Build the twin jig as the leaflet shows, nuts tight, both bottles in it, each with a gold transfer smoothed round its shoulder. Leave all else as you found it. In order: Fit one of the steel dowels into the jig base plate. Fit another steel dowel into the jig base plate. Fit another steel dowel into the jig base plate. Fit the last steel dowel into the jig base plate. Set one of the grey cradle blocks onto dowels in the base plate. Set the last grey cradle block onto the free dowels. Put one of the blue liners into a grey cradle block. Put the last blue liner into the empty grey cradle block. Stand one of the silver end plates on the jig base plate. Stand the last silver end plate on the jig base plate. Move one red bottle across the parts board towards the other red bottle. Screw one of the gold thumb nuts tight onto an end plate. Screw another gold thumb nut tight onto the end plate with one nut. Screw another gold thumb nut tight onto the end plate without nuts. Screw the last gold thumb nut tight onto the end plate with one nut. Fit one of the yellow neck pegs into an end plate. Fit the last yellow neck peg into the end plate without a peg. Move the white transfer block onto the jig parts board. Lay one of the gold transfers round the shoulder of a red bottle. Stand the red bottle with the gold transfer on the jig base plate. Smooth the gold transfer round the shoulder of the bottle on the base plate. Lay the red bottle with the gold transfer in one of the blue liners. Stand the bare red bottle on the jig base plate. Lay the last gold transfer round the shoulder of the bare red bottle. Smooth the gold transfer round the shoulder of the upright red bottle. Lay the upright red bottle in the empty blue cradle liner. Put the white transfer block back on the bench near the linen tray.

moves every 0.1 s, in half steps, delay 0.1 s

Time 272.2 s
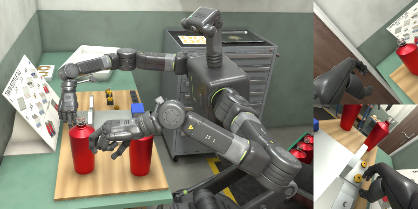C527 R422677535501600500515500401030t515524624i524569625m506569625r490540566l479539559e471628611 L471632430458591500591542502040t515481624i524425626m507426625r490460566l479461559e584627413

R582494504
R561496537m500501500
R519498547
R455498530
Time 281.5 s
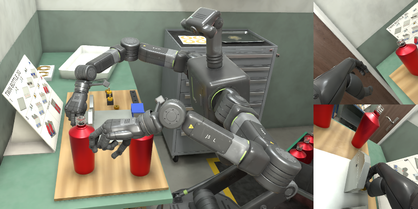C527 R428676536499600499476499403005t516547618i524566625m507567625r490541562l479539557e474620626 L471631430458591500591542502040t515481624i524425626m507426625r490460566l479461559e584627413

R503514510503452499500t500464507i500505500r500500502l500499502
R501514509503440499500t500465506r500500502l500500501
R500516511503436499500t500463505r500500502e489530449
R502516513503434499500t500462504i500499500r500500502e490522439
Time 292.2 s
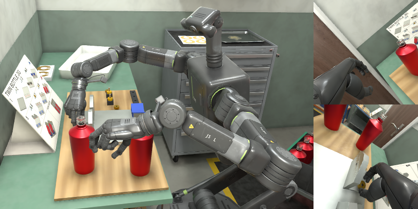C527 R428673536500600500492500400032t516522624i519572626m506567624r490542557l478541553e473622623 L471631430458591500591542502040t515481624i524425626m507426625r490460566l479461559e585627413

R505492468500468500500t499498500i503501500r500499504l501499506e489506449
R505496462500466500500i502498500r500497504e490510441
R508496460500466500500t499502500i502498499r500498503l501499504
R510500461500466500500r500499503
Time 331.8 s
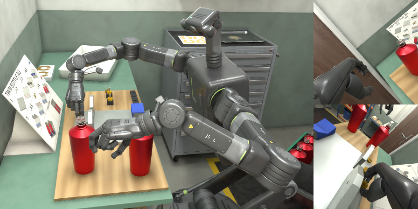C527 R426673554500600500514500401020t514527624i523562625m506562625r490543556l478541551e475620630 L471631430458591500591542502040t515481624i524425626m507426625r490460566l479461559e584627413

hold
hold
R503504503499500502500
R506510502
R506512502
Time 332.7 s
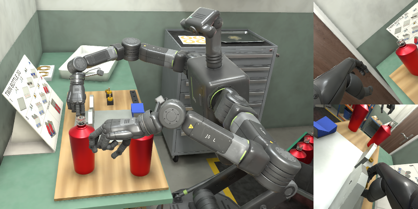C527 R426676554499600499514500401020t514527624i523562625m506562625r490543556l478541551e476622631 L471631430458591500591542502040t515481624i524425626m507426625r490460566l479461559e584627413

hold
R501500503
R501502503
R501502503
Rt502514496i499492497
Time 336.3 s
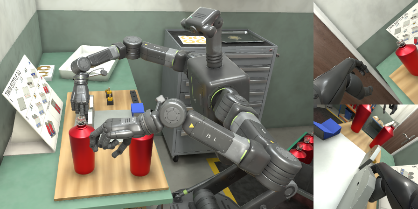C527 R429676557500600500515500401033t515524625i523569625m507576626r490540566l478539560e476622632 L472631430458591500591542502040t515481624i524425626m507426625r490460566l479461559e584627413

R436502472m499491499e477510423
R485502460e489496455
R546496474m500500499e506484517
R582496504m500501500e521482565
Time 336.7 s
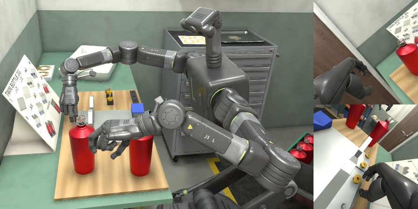C527 R420677551500600500515500401030t515524624i523569625m506569625r490540566l478539560e474622625 L471632430458591500591542502040t515481624i524425626m507426625r490460566l479461559e584627413

R561496537
R519498547
R455498530
R419502500
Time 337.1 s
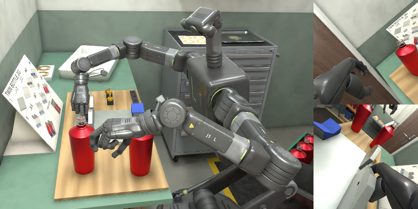C527 R429676557500600500515500401034t515524625i523569625m507576627r490540566l478539560e476622632 L472631430458591500591542502040t515481624i524425626m507426625r490460566l479461559e584627413

R436502472m499490498
R483502460m500496499e490500456
R546498474m500499500e506482517
R582494504m500501500e521478565
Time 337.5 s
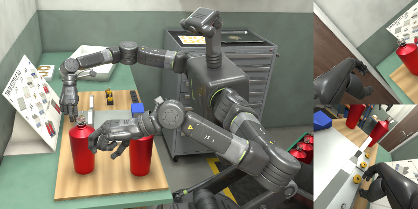C527 R420678551500600500515500401029t515524624i523569625m506568625r490540566l478539560e474622625 L470632430458591500591542502040t515481624i524425626m507426625r490460566l479461559e584627413

R561496537e524488568
R517498547
R455500530
R419502500
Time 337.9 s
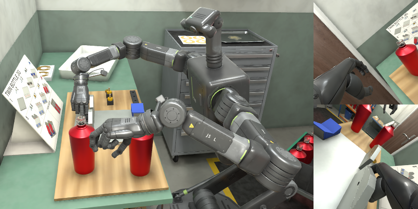C527 R429677557500600500515500401033t515524625i523569625m507576627r490540566l478539560e476622632 L472631430458591500591542502040t515481624i524425626m507426625r490460566l479461559e584627413

R437502473i500499500m499491498
R485502460i499493499m500497499e489498455
R546496474e506484517
R582494504e523478566
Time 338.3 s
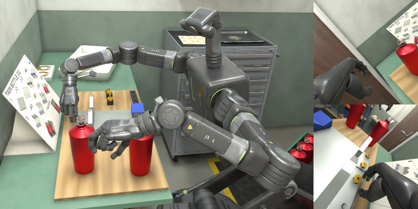C527 R420678551500600500515500401030t515524625i524569625m506569625r490540566l478539560e474622625 L470632430458591500591542502040t515481624i524425626m507426625r490460566l479461559e584627413

R561496537m500501500
R517498547
R453500530
R419502500i500501500
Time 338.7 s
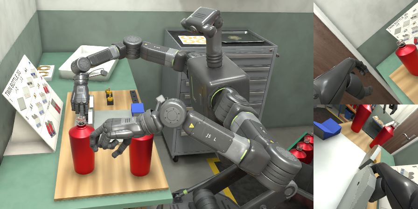C527 R429677557500600500515500401033t515524625i524569625m507576626r490540566l478539560e476622632 L472631430458591500591542502040t515481624i524425626m507426625r490460566l479461559e584627413

R437502473m499491499
R485502460i498493499e489498455
R546498472m500499500e508480518
R582494504i500499500
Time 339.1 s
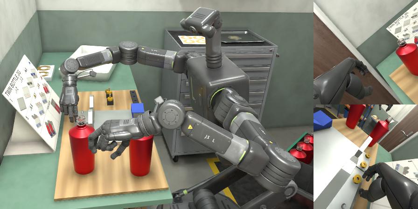C527 R420678551500600500515500401030t515524624i524569625m506569625r490540566l478539560e474622625 L470632430458591500591542502040t515481624i524425626m507426625r490460566l479461559e584627413

R561496537m500501500
R517498547
R453500530
R419502507m500497499
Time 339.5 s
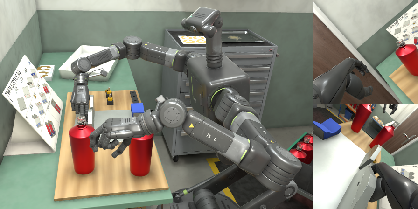C527 R429677557500600500515500401033t515524625i524569625m507575627r490540566l478539560e476622632 L472631430458591500591542502040t515481624i524425626m507426625r490460566l479461559e584627413

R432502499m500491498e481510440
Ri498492499m500497499
hold
hold
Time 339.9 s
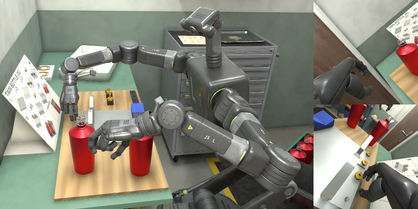C527 R418678557500600500515500401030t515524625i524569625m506569625r490540566l478539560e474623625 L471632430458591500591542502040t515481624i524425626m507426625r490460566l479461559e584627413

R502496501m500501500
Ri500501500
R502500488
R507498464
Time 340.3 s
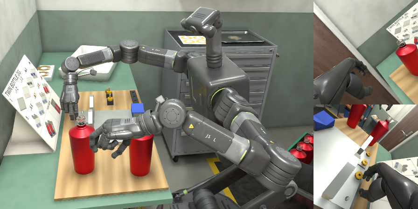C527 R418677557500600500515500401030t515525625i524569625m506569625r490540566l478539560e474623624 L471631430458591500591542502040t515481624i524425626m507426625r490460566l479461559e584627413

R531498460
R571498485e513484545
R575498523e525480573
R544498548
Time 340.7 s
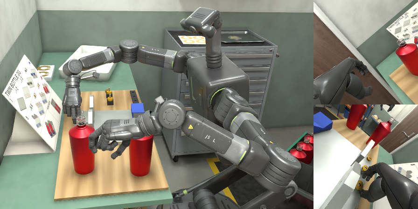C527 R427678552499600501515501401036t509519625i524570625m506570625r490540566l478539560e476621631 L471632430458591500591542502040t515481624i524425626m507426625r490460566l479461559e584627413

R487498542t504505499
R431498515
R422502487m499493499
R455502465t499499500i498494499m499493499e482502434
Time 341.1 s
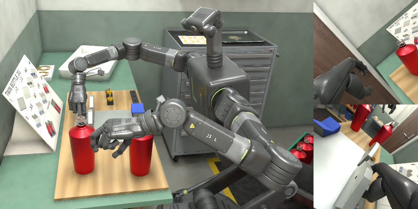C527 R422677556500600500515500401034t516525624i525576626m507572625r490540566l478539560e474623625 L472631430458591500591542502040t515481624i524425626m507426625r490460566l479461559e584627413

R517500464m500498500
R571494487i500499500m500501500
R577494522
R545496546t505502500m500501500
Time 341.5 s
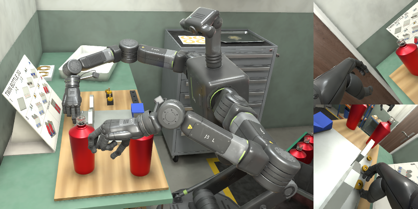C527 R427678552500600500515501401034t510520624i523569625m506569625r490540566l478539560e476621631 L471631430458591500591542502040t515481624i524425626m507426625r490460566l479461559e584627413

R485498541t504504500
R430502517e483512453
R422502487t500501500m500493499
R456502463m500493498
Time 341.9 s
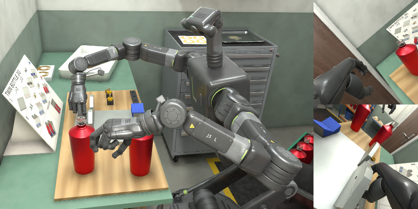C527 R422677556500600500515500401035t516525624i525576626m506572626r490540566l478539560e474623626 L472631430458591500591542502040t515481624i524425626m507426625r490460566l479461559e584627413

R516500463i499495499m500498499
R571494487i500499500m500501500
R577494522e523480570
R543498545e522490557
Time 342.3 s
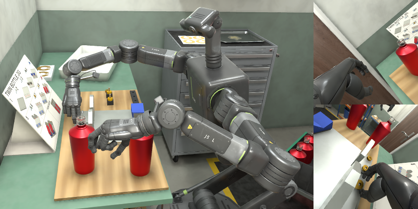C527 R427678552500600500515501401034t510520624i524569625m507569625r490540566l478539560e476621631 L471631430458591500591542502040t515481624i524425626m507426625r490460566l479461559e584627413

R483498541e504504512
R429500515t501501500e482514451
R422502487m499493499
R455502465m499493499
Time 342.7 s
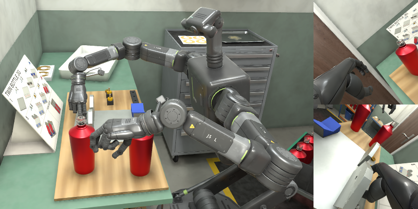C527 R422677556500600500515500401035t515525624i525576626m507572626r490540566l478539560e474622625 L472631430458591500591542502040t515481624i524425626m507426625r490460566l479461559e584627413

R517500464i499495499m500498500
R571494487i500499500
R575494521m500501500e523482570
R543498545e522490557
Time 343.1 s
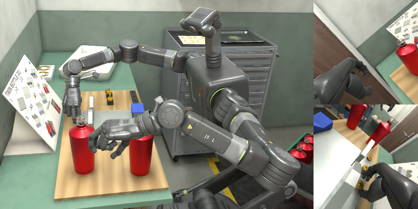C527 R427678552500600500515501401034t510520625i524569625m507569625r490540566l478539560e476621631 L471631430458591500591542502040t515481624i524425626m507426625r490460566l479461559e584627413

R485498541
R431500515
R422502487m499493498
R455502465m499493498
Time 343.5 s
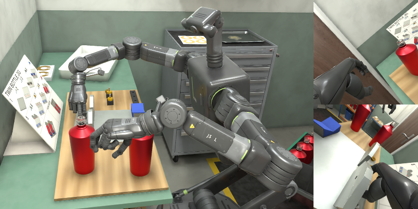C527 R422677556500600500515500401035t515524624i526576626m507572626r490540566l478539560e474623626 L472631430458591500591542502040t515481624i524425626m507426625r490460566l479461559e584627413

R509500463i498495499m500499500
R551496482i499499499e511484529
R554494509499498502500e514482543
R529496521498494499500i500501500
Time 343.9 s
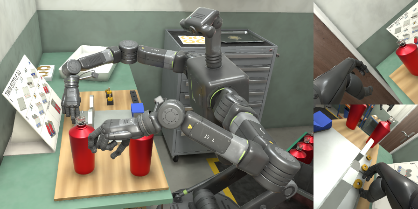C527 R424678551499600500515500401031t510523624i523568625m506569625r490540566l478539560e475621628 L471631430458591500591542502040t515481624i524425626m507426625r490460566l479461559e584627413

R506500517498488499500t505503500
R494502511500480500500t503503500
R494502504500470500500t501501500
R499500502500460500500
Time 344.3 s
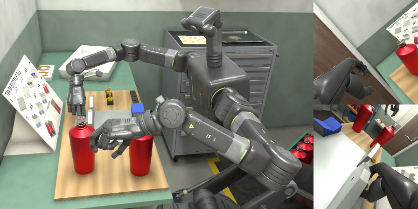C527 R426678554500600500526500403030t516525624i523569625m506569625r490540566l478539560e474623626 L471631430458591500591542502040t515481624i524425626m507426625r490460566l479461559e584627413

R503498503500464500500t499500500
R503496503500482500500
R501498503
hold
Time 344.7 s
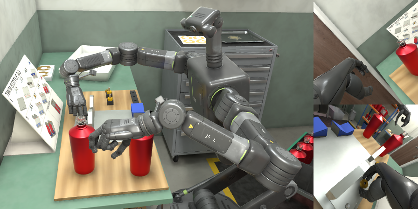C527 R426678554500600500544500410030t515525624i523569625m506569625r490540566l478539560e473625621 L471631430458591500591542502040t515481624i524425626m507426625r490460566l479461559e584627413

R501498503500500500500
Rt500505500i500496500m500495500
hold
Rt500505500i500496500m500495500
Rt500501500i501500500m500499500
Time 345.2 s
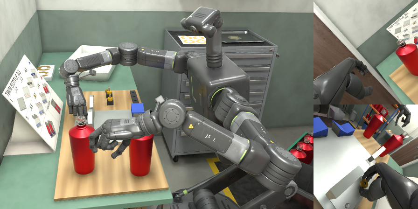C527 R426678554500600500544500410023t515528625i523566625m506565626r490540566l478539560e473625621 L471631430458591500591542502040t515481624i524425626m507426625r490460566l479461559e584627413

Rt501516495i499493498m499493497r500500499l501500499
Rt503531488i498486495m499486493r500500497l501500497
Rt505540480i497480493m499480490
Rt505538481r500500497l501500497
Rt506538481i497480493m499480491r500500497l501500498
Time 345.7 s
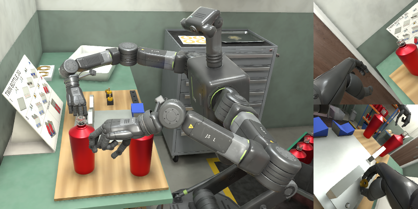C527 R426678554500600500544500410019t514531624i524565625m506564625r490540563l479539557e473625621 L471631430458591500591542502040t515481624i524425626m507426625r490460566l479461559e584627413

Rl500500498
Rr500500497l500500498
hold
Rr500501497l500501498
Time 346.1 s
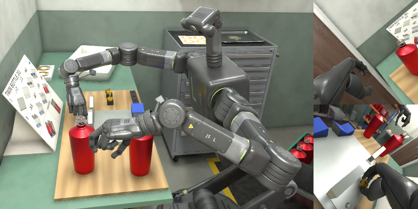C527 R426678554500600500545500410018t515531624i523565625m504563625r490540559l479539554e473625621 L471631430458591500591542502040t515481624i524425626m507426625r490460566l479461559e584627413

R502496501500514500500
R500496500500540500500e510482538
R500498500500562500500m502483491r499501499l500501498
R504498501500574500500i497479492m502485493
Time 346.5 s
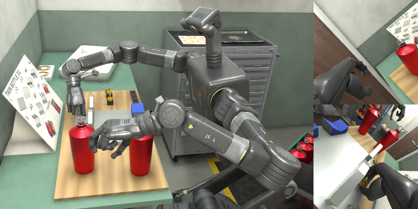C527 R425678554500600500521500402017t514531624i524565625m505561624r490541557l479541552e475622628 L471631430458591500591542502040t515481624i524425626m507426625r490460566l479461559e584627413

R504496499498558499500
R504496499497530501500r500501499
hold
Rt512538481m498483492r500502499l500501500
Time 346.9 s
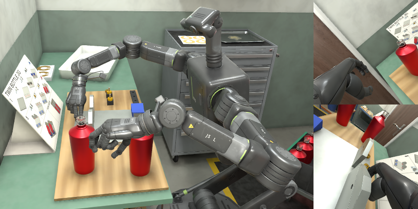C527 R425678554500600499494499400017t509532623i524564625m507562625r490542556l478541551e477619634 L471631430458591500591542502040t515481624i524425626m507426625r490460566l479461559e584627413

hold
Rt507520493i498490497m499491496r500501500
Rt500499500i500499500m501500500r500499500l500499500
R502494501i500501500m501501500
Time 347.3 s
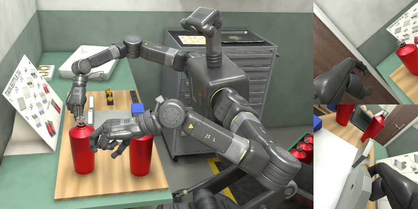C527 R426678554500600499494499400019t509530624i524564625m507563625r490543556l478542551e477619634 L471631430458591500591542502040t515481624i524425626m507426625r490460566l479461559e584627413

Rt500499500i500502500m501502500r500499500
R501486503i500502500m500502500
R503474503t501499500i500503500m500502500e499482496
R501466503t503491500i500508500m500508500r500499504l501499503
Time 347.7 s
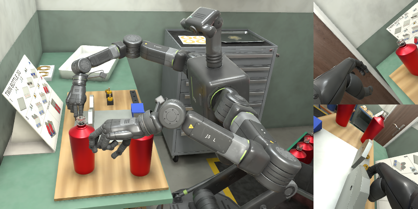C527 R426675554500600499494499400023t509528624i524567625m507565625r490542556l478541551e477618634 L471631430458591500591542502040t515481624i524425626m507426625r490460566l479461559e584627413

R501466503t505490500i500509500m499509500
R501476503t504493500i500505500r500498504l501499506
R501488503t503498500r500499505
R501496503l500500503
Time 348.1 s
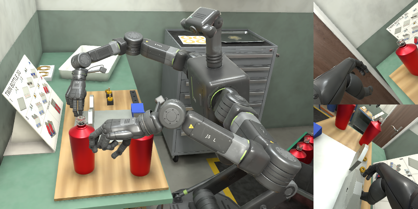C527 R426671554500600499494499400040t513519624i524575625m506574625r490540562l479540557e478615634 L471631430458591500591542502040t515481624i524425626m507426625r490460566l479461559e584627413

Rr500501503l500500502
Rr500500502
R501484503r500500502
R501462503500502500500l500500501
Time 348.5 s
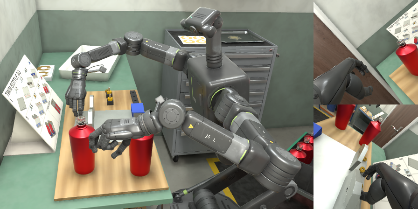C527 R426670554500600499494499400040t514519624i524575625m506574625r490540565l478540559e478615634 L471631430458591500591542502040t515481624i524425626m507426625r490460566l479461559e584627413

R501432503500506500500
R503406503500508500500e508452495
R505402521500514500500l501499500
R513418552501520498500
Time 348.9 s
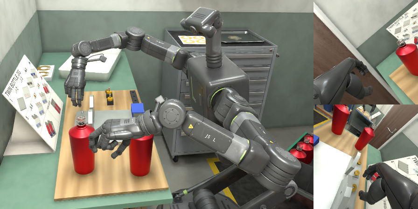C527 R426653555499600500488500401040t514519624i524575625m506574625r490540566l478539559e480606635 L471631430458591500591542502040t515481624i524425626m507426625r490460566l479461559e584627413

R518448585501524498500
R522474604500524500500e553490583
R524494611500524500500e558500585
R525498611500526500500e564506583
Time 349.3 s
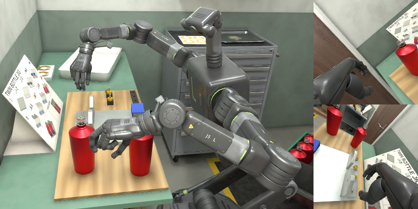C527 R430646575500600500470500405040t514519624i524575625m506574625r490540566l479539559e491604652 L471631430458591500591542502040t515481624i524425626m507426625r490460566l479461559e584627413

R525502613500526500500e565516579
R523508613500526500500e567524573
R524524609501526498500e562530563
R523542602501526498500
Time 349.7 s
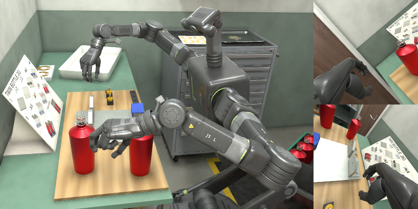C527 R435649599500600500452500412040t514519624i524575625m506574625r490540566l479539559e505609668 L471631430458591500591542502040t515481624i524425626m507426625r490460566l479461559e584627413

R520550597500526500500
R521558595503526499500
R521562595503528499500
R522562593500526500500
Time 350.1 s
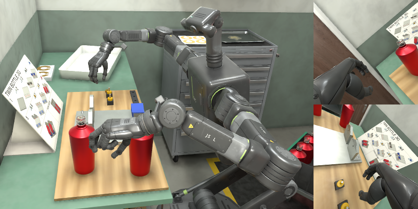C527 R439661619500600500436500424040t514519624i524575625m506574625r490540566l479539559e519619678 L471631430458591500591542502040t515481624i524425626m507426625r490460566l479461559e584627413

R520560590500526500500
R519556588500524500500
R516550572501520498500
R510542544502512501500
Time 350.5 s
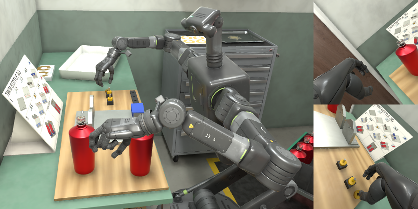C527 R443673637501600499423500436040t514519624i524575625m506574625r490540566l479539559e531628683 L471631430458591500591542502040t515481624i524425626m507426625r490460566l479461559e584627413

R504528518502506501500
R502516507
hold
hold
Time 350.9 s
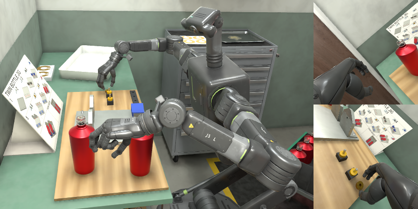C527 R443678640500600500422500438040t514519624i524575625m506574625r490540566l479539559e533630683 L471631430458591500591542502040t515481624i524425626m507426625r490460566l479461559e584627413

R500500500
hold
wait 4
R501498498
R501498496
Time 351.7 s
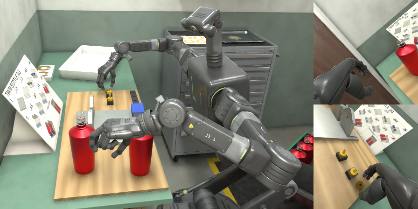C527 R443678640500600500422500438040t514519624i524575625m506574625r490540566l479539559e533629683 L471631430458591500591542502040t515481624i524425626m507426625r490460566l479461559e584627413

hold
hold
hold
R502512501
R502524501
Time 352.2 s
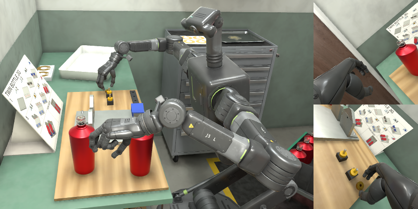C527 R443678639500600500422500438040t514519624i524575625m506574625r490540566l479539559e533629683 L471631430458591500591542502040t515481624i524425626m507426625r490460566l479461559e584627413

R502528501
R503522499499500502500
R503512499
R502504501
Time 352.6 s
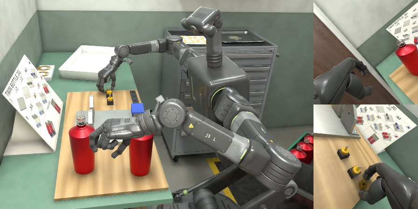C527 R444684639500600500422500438040t514519624i524575625m506574625r490540566l479539559e533630684 L471631430458591500591542502040t515481624i524425626m507426625r490460566l479461559e584627413

hold
R500498500
Rt501502500i500498500m500498500
Rt501504500i500495500m500495500
hold
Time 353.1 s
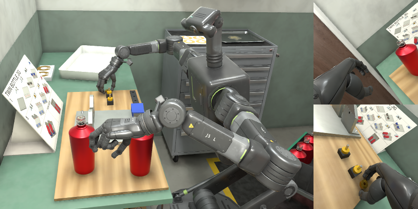C527 R444684639500600500422500438037t515521624i524572625m506572625r490540566l479539559e533630684 L471631430458591500591542502040t515481624i524425626m507426625r490460566l479461559e584627413

Rt500503500i500496500m500495500
Rt500503500i500496500m500495500
Ri500496500m500495500
Rt500503500i500496500m500495500
